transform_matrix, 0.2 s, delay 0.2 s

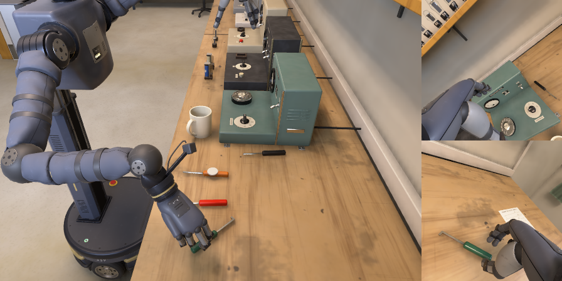R 533 -580 52, 12 13 -98, 71 -70 0, 33, tips 15 23 124, 24 71 125, 6 71 126, -10 40 66, -22 39 60. L 603 -39 380, 0 0 -100, -100 0 0, 96, tips 15 12 123, 21 -106 124, 4 -106 125, -13 -107 122, -28 -104 102. Camera 606 -1004 655, -7 79 -60, 100 8 -1
right matrix: 0.694 0.710 0.120 0.533 0.699 -0.704 0.126 -0.580 0.174 -0.003 -0.985 0.052; gripper: 0.033; thumb: 0.015 0.023 0.124; index: 0.024 0.071 0.125; middle: 0.006 0.071 0.126; ring: -0.010 0.040 0.066; little: -0.022 0.039 0.060
left matrix: 0.001 -1.000 0.000 0.603 -1.000 -0.001 0.000 -0.039 0.000 0.000 -1.000 0.380; gripper: 0.096; thumb: 0.015 0.012 0.123; index: 0.021 -0.106 0.124; middle: 0.004 -0.106 0.125; ring: -0.013 -0.107 0.122; little: -0.028 -0.104 0.102

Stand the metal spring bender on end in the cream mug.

right matrix: 0.693 0.710 0.122 0.533 0.699 -0.704 0.122 -0.581 0.173 0.001 -0.985 0.048; middle: 0.007 0.071 0.125; little: -0.021 0.038 0.059
